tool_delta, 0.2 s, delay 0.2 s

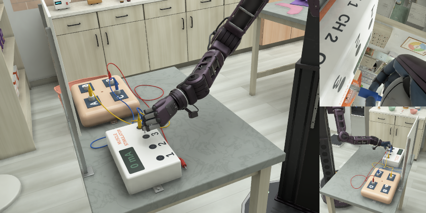R -94 479 747, -92 39 9, -14 -9 -99, 2, tips 13 26 91, 16 44 92, 5 38 52, -9 36 47, -18 35 43. Base. Camera 582, -4 49 87, 100 9 0

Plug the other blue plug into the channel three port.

R498500498500500501498t502508497i502490494m500500500r500500500l501500501 B500500500
